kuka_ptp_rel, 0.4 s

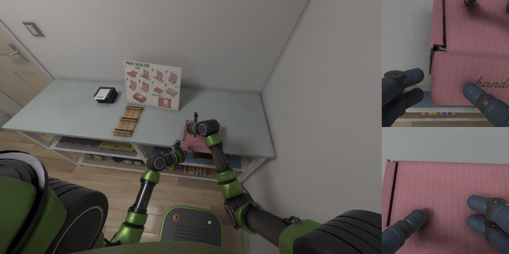R joints -26 11 103 23 -73 98, 595 34 886, 58 -4 -81, 8 -99 11, 43, tips 0 -29 146, 12 31 147, -12 30 147. L joints -7 -22 120 52 -57 63, 479 94 845, 76 -12 -64, -8 -99 9, 40, tips 0 27 144, 12 -30 146, -12 -30 147. Torso joints 590. Base. Head 7 54. Camera 100 8 1586, 58 7 -81, 12 -99 0

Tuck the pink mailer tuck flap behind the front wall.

R: PTP_REL {A1 -0.13, A2 -0.17, A3 0.20, A4 -0.09, A5 0.02, A6 0.13}
R: GRIP(54.6)
R: SET_thumb({thumb_x 0.0, thumb_y -2.3, thumb_z 0.1})
L: PTP_REL {A1 -4.67, A2 1.21, A3 -2.62, A4 -9.38, A5 5.35, A6 -0.23}
L: GRIP(43.0)
L: SET_thumb({thumb_x 0.0, thumb_y 2.9, thumb_z 0.2})
